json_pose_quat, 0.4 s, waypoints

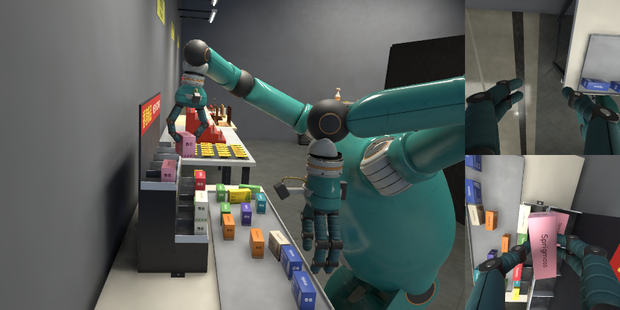R 543 -27 1108, 9 3 -100, 96 24 10, 32, tips 0 -24 146, 12 25 147, -12 25 146. L 303 437 992, 0 0 -100, 1 -100 0, 62, tips 0 40 145, 12 -39 146, -12 -39 146. Base. Camera 524 1018 1293, -11 -97 -21, -99 10 6
{"right": {"position": [0.543, -0.027, 1.108], "rotation": [0.027, 0.613, 0.788, 0.040], "gripper": 0.032, "thumb": [0.000, -0.024, 0.146], "index": [0.012, 0.025, 0.147], "middle": [-0.012, 0.025, 0.146]}, "left": {"position": [0.303, 0.437, 0.992], "rotation": [0.002, -1.000, -0.005, 0.002], "gripper": 0.062, "thumb": [0.000, 0.040, 0.145], "index": [0.012, -0.039, 0.146], "middle": [-0.012, -0.039, 0.146]}, "base": [0.000, 0.000, 0.000]}

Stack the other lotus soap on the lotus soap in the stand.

{"right": {"position": [0.588, -0.024, 1.102], "rotation": [0.038, 0.704, 0.709, 0.037], "gripper": 0.017, "thumb": [0.000, -0.014, 0.143], "index": [0.012, 0.019, 0.145], "middle": [-0.012, 0.018, 0.144]}, "left": {"position": [0.303, 0.437, 0.993], "rotation": [0.000, -1.000, 0.000, 0.000], "thumb": [0.000, 0.040, 0.146], "index": [0.012, -0.038, 0.147], "middle": [-0.012, -0.038, 0.147]}, "base": [-0.001, 0.000, 0.000]}
